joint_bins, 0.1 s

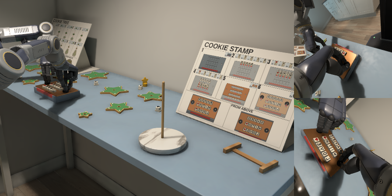R joints 71 38 -103 100 33 -52 7, 450 -135 54, 1 1 -100, 86 51 1, 6, tips 7 37 122, 24 56 123, 6 60 125, -11 43 57, -22 41 52. L joints 6 36 -32 62 56 -96 -94, 446 22 55, 1 -2 -100, 49 87 -1, 3, tips 24 -35 123, 21 -57 125, 5 -48 120, -10 -43 56, -22 -42 51. Torso joints 698. Base. Camera -175 -1306 473, 64 68 -34, 73 -69 0

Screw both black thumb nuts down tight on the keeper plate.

130 121 128 130 115 123 139 0 128 128 128 128 128 128 128 128 128 128 128 128 128 128 128 126 132 127 122 130 124 119 0 128 128 128 128 128 128 128 128 128 128 128 128 128 128 128 128 128 128 128
